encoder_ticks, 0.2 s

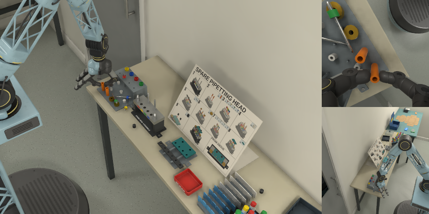R joints 5 37 18 127 -31 20 -107, 555 88 38, 0 0 -100, -83 56 0, 12, tips 0 -20 158, 30 125 157, 0 16 160, -30 125 157. Torso joints 518. Base. Camera -86 -1351 1509, 39 57 -72, 82 -57 0
2109,2464,2249,3497,1695,2277,825,12,0,-20,158,30,125,157,0,16,160,-30,125,157,518,0,0,2048

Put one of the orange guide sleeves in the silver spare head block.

2109,2463,2250,3497,1696,2278,825,0,0,-14,154,30,117,163,0,5,154,-30,117,163,518,0,0,2048
